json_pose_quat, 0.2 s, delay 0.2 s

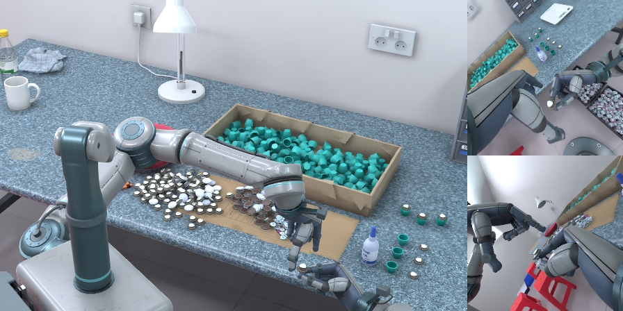R 524 -54 136, -74 67 7, 67 74 5, 0, tips 21 39 122, 21 54 121, 6 30 92, -9 26 81, -17 28 72. L 521 -52 191, -21 -17 -96, -93 -27 25, 64, tips 16 9 122, 15 -103 119, 7 -37 87, -9 -31 78, -18 -32 70. Camera -365 -839 1186, 55 64 -53, 77 -64 2
{"right": {"position": [0.524, -0.054, 0.136], "rotation": [0.675, -0.227, -0.644, -0.279], "gripper": 0.000, "thumb": [0.021, 0.039, 0.122], "index": [0.021, 0.054, 0.121], "middle": [0.006, 0.030, 0.092], "ring": [-0.009, 0.026, 0.081], "little": [-0.017, 0.028, 0.072]}, "left": {"position": [0.521, -0.052, 0.191], "rotation": [0.130, 0.796, -0.590, -0.034], "gripper": 0.064, "thumb": [0.016, 0.009, 0.122], "index": [0.015, -0.103, 0.119], "middle": [0.007, -0.037, 0.087], "ring": [-0.009, -0.031, 0.078], "little": [-0.018, -0.032, 0.070]}}

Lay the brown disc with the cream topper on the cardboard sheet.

{"right": {"position": [0.525, -0.054, 0.136], "middle": [0.006, 0.030, 0.091], "ring": [-0.009, 0.026, 0.080], "little": [-0.016, 0.028, 0.072]}, "left": {"position": [0.521, -0.052, 0.190], "rotation": [0.117, 0.765, -0.633, -0.028], "gripper": 0.043, "thumb": [0.015, -0.008, 0.122], "index": [0.015, -0.090, 0.122], "ring": [-0.009, -0.031, 0.077]}}
